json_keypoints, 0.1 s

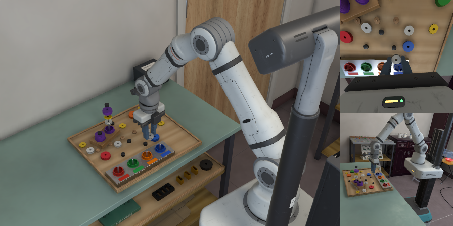R 569 105 77, 1 0 -100, 16 -99 0, 26. Base. Camera -476 750 1161, 64 -45 -63, -57 -82 0
{"arm": {"points": [568.5, 105.0, 196.6, 565.8, 128.1, 76.6, 573.1, 82.3, 76.6]}, "base": [0.0, 0.0, 0.000]}

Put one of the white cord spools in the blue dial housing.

{"arm": {"points": [532.5, 95.2, 199.4, 530.8, 115.1, 79.3, 534.8, 73.8, 79.5]}}
